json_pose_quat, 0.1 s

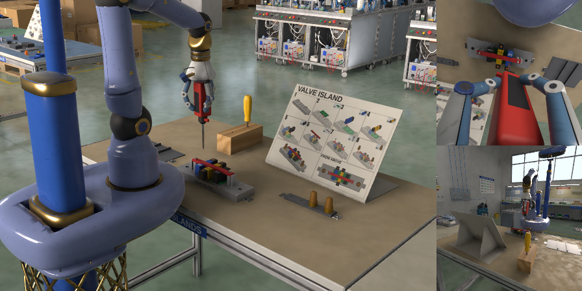R 348 28 256, 5 1 -100, 28 96 2, 39, tips 0 -23 144, 26 13 146, -26 15 146. Base. Camera -696 -1105 716, 65 67 -36, 71 -70 0
{"arm": {"position": [0.348, 0.028, 0.256], "rotation": [0.022, 0.144, 0.989, 0.008], "gripper": 0.039, "thumb": [0.000, -0.023, 0.144], "index": [0.026, 0.013, 0.146], "middle": [-0.026, 0.015, 0.146]}, "base": [0.000, 0.000, 0.000]}

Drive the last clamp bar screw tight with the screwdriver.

{"arm": {"position": [0.342, -0.026, 0.251], "rotation": [0.023, 0.208, 0.978, 0.006], "gripper": 0.024, "thumb": [0.000, -0.002, 0.134], "index": [-0.006, -0.004, 0.126], "middle": [0.007, -0.004, 0.126]}}
